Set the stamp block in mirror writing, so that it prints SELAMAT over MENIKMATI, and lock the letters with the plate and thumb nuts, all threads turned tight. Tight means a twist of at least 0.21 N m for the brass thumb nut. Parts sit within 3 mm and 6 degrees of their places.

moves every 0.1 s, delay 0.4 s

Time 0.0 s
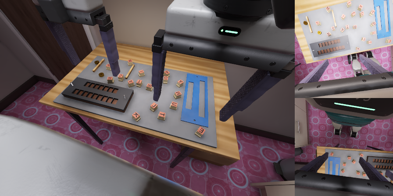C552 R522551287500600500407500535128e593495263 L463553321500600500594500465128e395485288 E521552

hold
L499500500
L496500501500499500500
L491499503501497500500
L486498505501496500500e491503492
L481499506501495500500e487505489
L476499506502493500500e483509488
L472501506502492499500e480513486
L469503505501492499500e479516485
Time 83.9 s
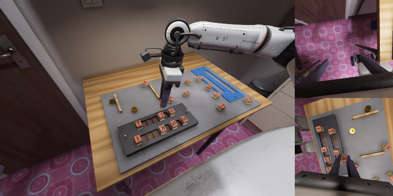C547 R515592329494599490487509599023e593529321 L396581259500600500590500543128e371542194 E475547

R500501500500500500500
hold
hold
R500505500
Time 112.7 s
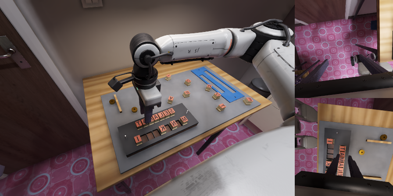C547 R501596320500600500468500595035e576529328 L396581259500600500590500543128e371542194 E475547

R524500555501525500500
R523500555501526499500
R523500555501526499500
R523501556501525500500e493497502
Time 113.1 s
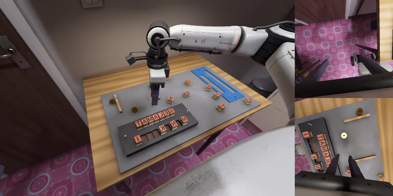C547 R509596342500600499501501600038e582530326 L396581259500600500590500543128e371542194 E475547

R523501556501525500500
R522501554502524500500
R520502551502523499500
R515502541501518499500
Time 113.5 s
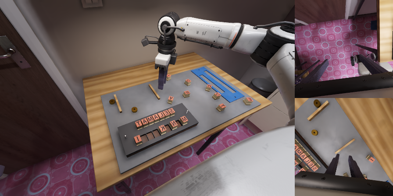C547 R521596369500600499544501590038e582530326 L396581259500600500590500543128e371542194 E475547

R510502527501512499500
R505502514502506500500
R501501505
hold
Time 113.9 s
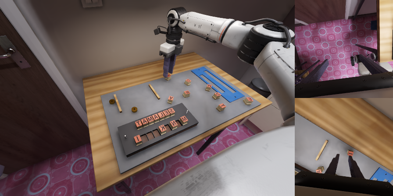C547 R531596391500600499572501570038e571530328 L396581259500600500590500543128e371542194 E475547

hold
hold
hold
R499500501
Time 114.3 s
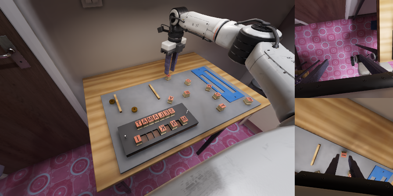C547 R532597394500600500576500566038e569531329 L396581259500600500590500543128e371542194 E475547

hold
hold
hold
R500507500
R500514500499499500500
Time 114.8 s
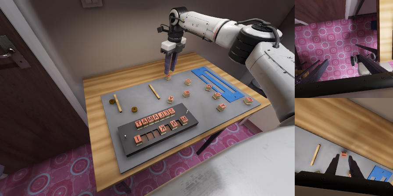C547 R532597395500600500575500566038e569531329 L396581259500600500590500543128e371542194 E475547

R500517500
R500516500500499500500
R500512500
R500509500
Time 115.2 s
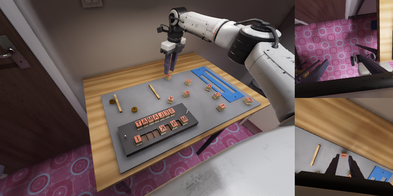C547 R532598395500600500575500566038e569531329 L396581259500600500590500543128e371542194 E475547

hold
hold
R500500500500500500462
hold
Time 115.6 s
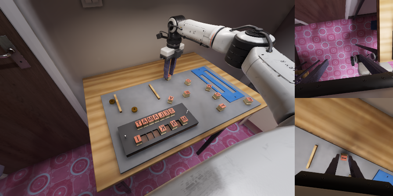C547 R532605395500600500574500567038e568534329 L396581259500600500590500543128e371542194 E475547

hold
hold
hold
hold
hold
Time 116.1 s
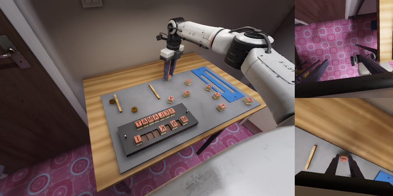C547 R532606395500600500574500567035e568535329 L396581259500600500590500543128e371542194 E475547

hold
R500485500
R500471499
R499469491500496500500
R498476481499492500500
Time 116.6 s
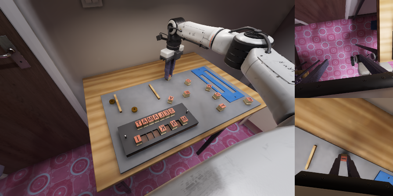C547 R532606395500600500574500567023e568535329 L396581259500600500590500543128e371542194 E475547

R496485466498486501500
R493494452497480501500
R493498445497477502500
R492500442497475502500
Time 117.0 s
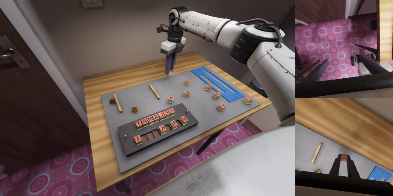C547 R531595392500600500571500570023e570531329 L396581259500600500590500543128e371542194 E475547

R492501440497475502500
R492500440497475503500e521499490
R492500440496475503500
R491501440497475503500
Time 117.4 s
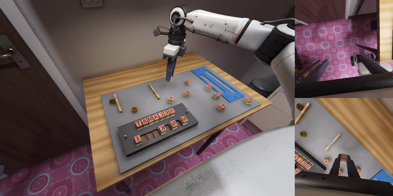C547 R528592368498600497542503591023e588530323 L396581259500600500590500543128e371542194 E475547

R491501440497475503500
R491500440497475504500
R492501443497475504500
R492502446498477503500
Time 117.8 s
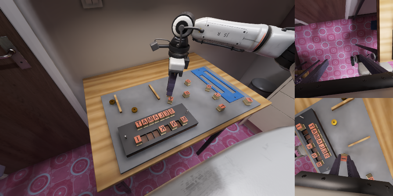C547 R525593341496600494505506600023e597531319 L396581259500600500590500543128e371542194 E475547

R494502459498483503500e498498500
R496502474498489502500
R498501488
R499500496499498501500
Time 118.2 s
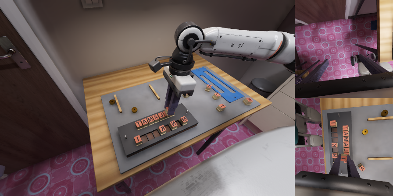C547 R522593319494599490472508596023e600532317 L396581259500600500590500543128e371542194 E475547

hold
R500500500500500500500
R500501501
R500505500
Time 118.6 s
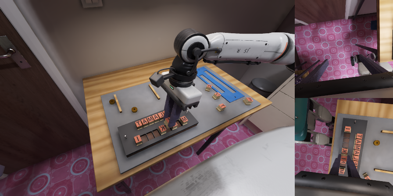C547 R520593309494599488459509591023e599531317 L396581259500600500590500543128e371542194 E475547

R500510499
R500512500
R500511500
R500508500
R500505500
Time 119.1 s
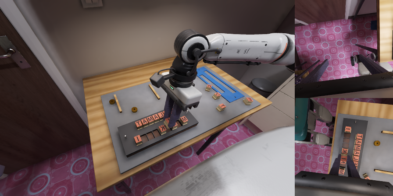C547 R520595309494599488458509590023e600532317 L396581259500600500590500543128e371542194 E475547

R500503502
R501502504
R501502504502500499500
R501503504505500498500
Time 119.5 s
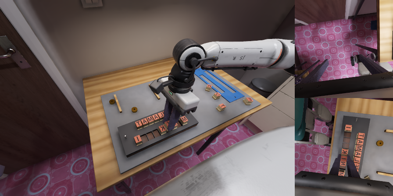C547 R520599308494599487458509590023e600533317 L396581259500600500590500543128e371542194 E475547

R500504502507500497500
R499505501508500497500
R499505501507500497500
R498504500505500498500
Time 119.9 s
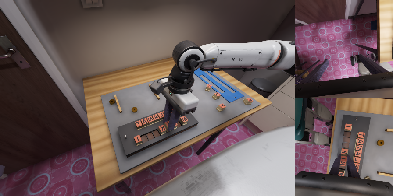C547 R521600309495599489458508591023e599533318 L396581259500600500590500543128e371542194 E475547

R498502500503500499500
hold
hold
R499500501500500500512
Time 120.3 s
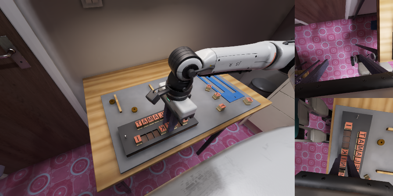C547 R521601309499600497459502591023e596533320 L396581259500600500590500543128e371542194 E475547

hold
hold
hold
hold
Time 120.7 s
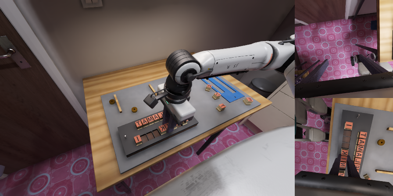C547 R520602309500600500459500591023e594533320 L396581259500600500590500543128e371542194 E475547

hold
R500497499
R500488499
R501483503500498500500
R503487510500495500500
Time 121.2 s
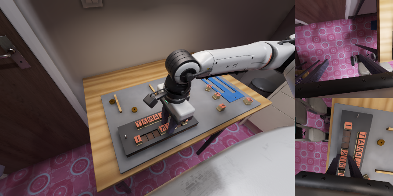C547 R520602309500600500459500591035e594533321 L396581259500600500590500543128e371542194 E475547

R505492521500490500500
R508497536500482500500
R510500547500476500500
R512501551500473500500
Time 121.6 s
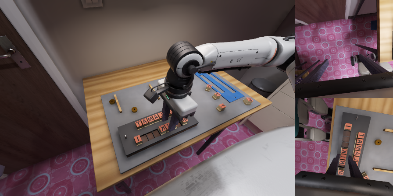C547 R520597310500600500457500590035e595532320 L396581259500600500590500543128e371542194 E475547

R512501551501473500500e502497498
R511502548501475500500
R508502541501479500500
R506503528501485500500
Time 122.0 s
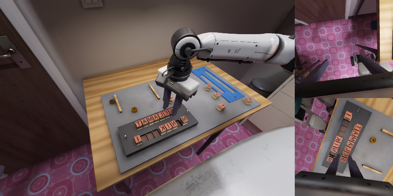C547 R525596330500600499429500570035e599532318 L396581259500600500590500543128e371542194 E475547

R503502516501491500500
R501500507
R500500502501499499500
hold
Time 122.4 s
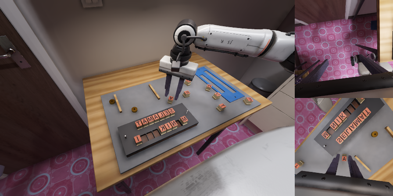C547 R529596346500600499411500546035e598531318 L396581259500600500590500543128e371542194 E475547

R500500499500500500500
R500502499
R500509500500499500500
R501515500500498500500
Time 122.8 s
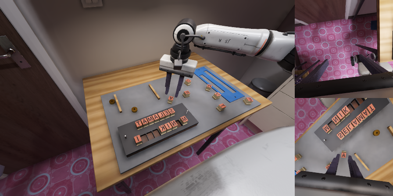C547 R529597349500600500409500541035e597532319 L396581259500600500590500543128e371542194 E475547

R501517500
R500515500
R500512500
R500508500
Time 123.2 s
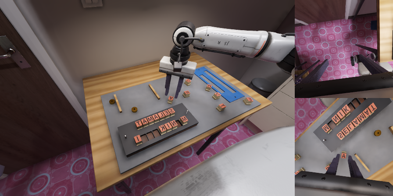C547 R529599349500600500408500540035e598532318 L396581259500600500590500543128e371542194 E475547

hold
hold
R500500500500500500465
hold
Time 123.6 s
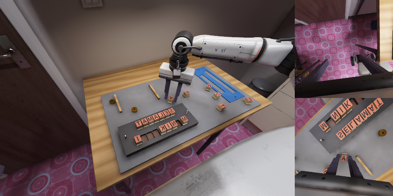C547 R529606349500600500408500540035e598535318 L396581259500600500590500543128e371542194 E475547

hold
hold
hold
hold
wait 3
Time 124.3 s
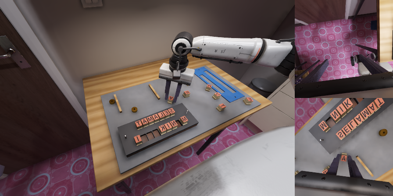C547 R529606349500600500408500540021e598535318 L396581259500600500590500543128e371542194 E475547

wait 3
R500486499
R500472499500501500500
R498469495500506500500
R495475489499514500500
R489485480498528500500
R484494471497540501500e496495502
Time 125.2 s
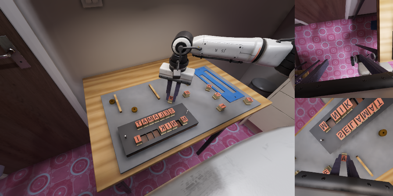C547 R529602349500600500408500540020e598533318 L396581259500600500590500543128e371542194 E475547

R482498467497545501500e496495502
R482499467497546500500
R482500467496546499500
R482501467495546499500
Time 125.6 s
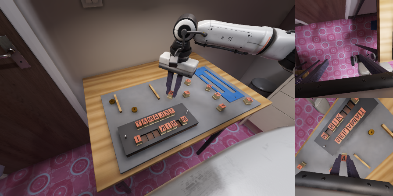C547 R527593344500600499420500561020e597531319 L396581259500600500590500543128e371542194 E475547

R482500467496547499500
R482500468496547499500e489496505
R482500468495546498500e486494506
R483501468495546498500e484496506
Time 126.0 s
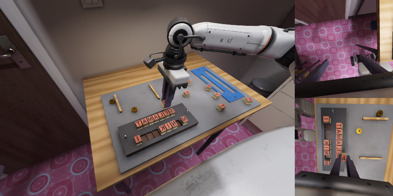C547 R518592327498600495486505599020e593530321 L396581259500600500590500543128e371542194 E475547

R484501469495544497500e484497506
R485501471495540497500e484495505
R488501479497529498500e488497504
R493501488498518499500e492498502
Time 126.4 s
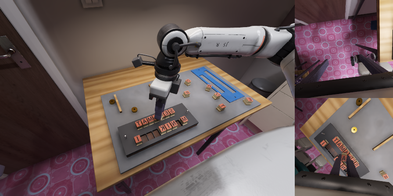C547 R510593313496599491554510583020e587528324 L396581259500600500590500543128e371542194 E475547

R497501495e498500501
R500500498499502500500
hold
hold
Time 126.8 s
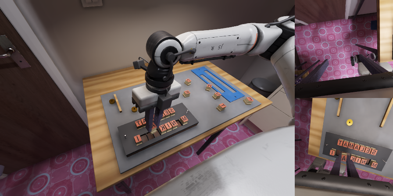C547 R504593302494599488589511545020e582526325 L396581259500600500590500543128e371542194 E475547

R500506500
R500512500
R500513500
R500510500501500500500
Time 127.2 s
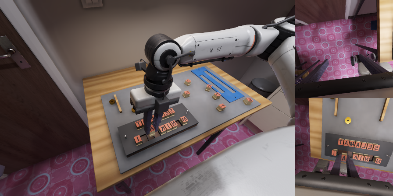C547 R504593301493599487591511541020e582527326 L396581259500600500590500543128e371542194 E475547

R500507500
R500505500
R500503502
R501501504
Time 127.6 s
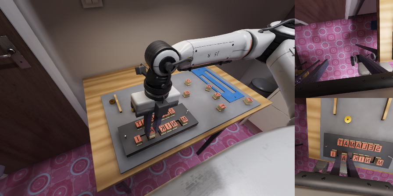C547 R504598301494599487591511541020e581529326 L396581259500600500590500543128e371542194 E475547

R501502503502500499500
R501503503505500498500
R500505502506500497500
R500506501507500496500
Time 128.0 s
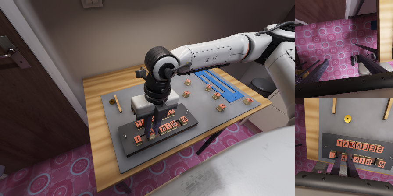C547 R504600301494599488591511541020e582530326 L396581259500600500590500543128e371542194 E475547

R500505500507501496500
R499504500505500498500
R500502500502500499500
hold
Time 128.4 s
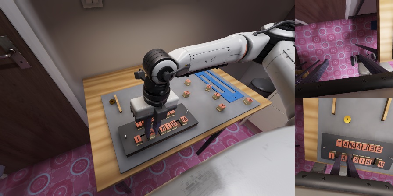C547 R504601301497600494591505541020e577529327 L396581259500600500590500543128e371542194 E475547

hold
R500500500500500500512
hold
hold
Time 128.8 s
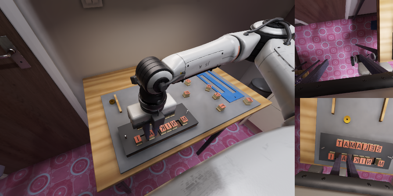C547 R504602301500600500591500541020e574528328 L396581259500600500590500543128e371542194 E475547

hold
R500499500
R500491500
R501483501500501500505
R506485505501505500500
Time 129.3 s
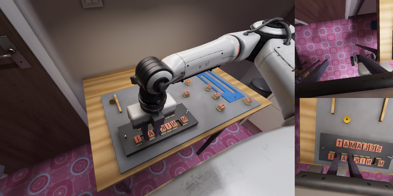C547 R504602301500600500591500541032e574528328 L396581259500600500590500543128e371542194 E475547

R513491512500512500500
R526496523500524500500
R537499533500533500500e548501482
R543500536500537500500e549503477
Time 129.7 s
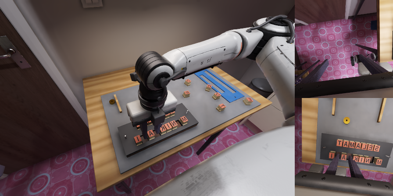C547 R504597301500600500592500540037e576526327 L396581259500600500590500543128e371542194 E475547

R543500537500538499500e545505476
R542500537500538499500e537504476
R542500537500537499500
R542500537500537499500
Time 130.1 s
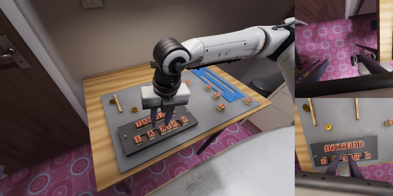C547 R517596313499600500600501501037e595527320 L396581259500600500590500543128e371542194 E475547

R542500536501537499500
R542500537501538500500
R542500537501538500500
R542500537500537499500
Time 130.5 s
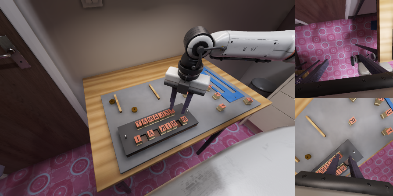C547 R536595329500600499583500445037e610529309 L396581259500600500590500543128e371542194 E475547

R542500537500537499500
R542500537501537499500
R542501537501537499500
R540501535501535499500
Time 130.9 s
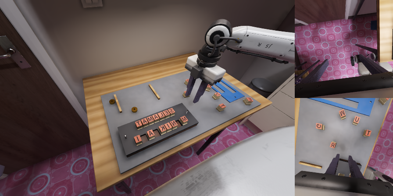C547 R555596346499600500538500408037e617531302 L396581259500600500590500543128e371542194 E475547

R535502532501532499500e495496504
R525502524501523500500
R515501515501514500500
R507502506501507499500
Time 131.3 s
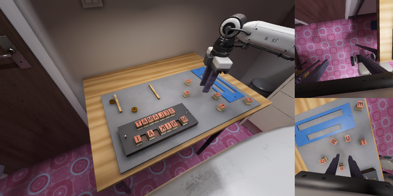C547 R574596362500600499481499402037e617532301 L396581259500600500590500543128e371542194 E475547

hold
R500500500
R500500500500499500500
hold
